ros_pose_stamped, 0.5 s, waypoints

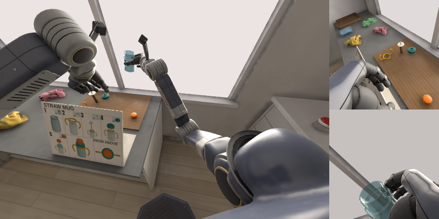R 708 -142 389, 72 65 -24, 67 -74 -1, 53, tips 15 14 124, 21 82 125, 4 82 125, -12 80 122, -27 78 109. L 535 19 373, 24 -30 -92, -73 -69 4, 28, tips 15 -26 124, 24 -68 125, 6 -69 125, -10 -40 66, -22 -39 59. Base. Head -27 45. Camera 107 -38 618, 63 -32 -71, -45 -89 0
right_pose: {position: {x: 0.7082, y: -0.1419, z: 0.3895}, orientation: {x: -0.737, y: -0.280, z: -0.574, w: 0.222}}
right_gripper: {position: 0.0534}
right_thumb: {thumb_x: 0.0147, thumb_y: 0.0137, thumb_z: 0.1243}
right_index: {index_x: 0.0210, index_y: 0.0819, index_z: 0.1252}
right_middle: {middle_x: 0.0043, middle_y: 0.0823, middle_z: 0.1252}
right_ring: {ring_x: -0.0122, ring_y: 0.0796, ring_z: 0.1216}
right_little: {little_x: -0.0274, little_y: 0.0783, little_z: 0.1095}
left_pose: {position: {x: 0.5353, y: 0.0187, z: 0.3732}, orientation: {x: 0.902, y: -0.386, z: 0.170, w: 0.093}}
left_gripper: {position: 0.0278}
left_thumb: {thumb_x: 0.0150, thumb_y: -0.0256, thumb_z: 0.1242}
left_index: {index_x: 0.0236, index_y: -0.0680, index_z: 0.1255}
left_middle: {middle_x: 0.0061, middle_y: -0.0686, middle_z: 0.1253}
left_ring: {ring_x: -0.0098, ring_y: -0.0402, ring_z: 0.0662}
left_little: {little_x: -0.0216, little_y: -0.0392, little_z: 0.0595}
base: {forward: 0.0000, left: 0.0000, turn_left: 0.000}
head: {pan: -0.469, tilt: 0.788}

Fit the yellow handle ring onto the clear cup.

right_pose: {position: {x: 0.7079, y: -0.1413, z: 0.3899}, orientation: {x: -0.737, y: -0.280, z: -0.574, w: 0.221}}
right_gripper: {position: 0.0384}
right_thumb: {thumb_x: 0.0165, thumb_y: 0.0378, thumb_z: 0.1203}
right_index: {index_x: 0.0210, index_y: 0.0689, index_z: 0.1241}
right_middle: {middle_x: 0.0040, middle_y: 0.0744, middle_z: 0.1241}
right_ring: {ring_x: -0.0121, ring_y: 0.0771, ring_z: 0.1210}
right_little: {little_x: -0.0274, little_y: 0.0781, little_z: 0.1095}
left_pose: {position: {x: 0.5350, y: 0.0193, z: 0.3732}, orientation: {x: 0.902, y: -0.386, z: 0.171, w: 0.093}}
left_gripper: {position: 0.0283}
left_thumb: {thumb_x: 0.0150, thumb_y: -0.0249, thumb_z: 0.1248}
left_index: {index_x: 0.0238, index_y: -0.0683, index_z: 0.1258}
left_middle: {middle_x: 0.0060, middle_y: -0.0688, middle_z: 0.1254}
left_ring: {ring_x: -0.0099, ring_y: -0.0402, ring_z: 0.0663}
left_little: {little_x: -0.0215, little_y: -0.0393, little_z: 0.0594}
base: {forward: 0.0031, left: 0.1383, turn_left: -0.182}
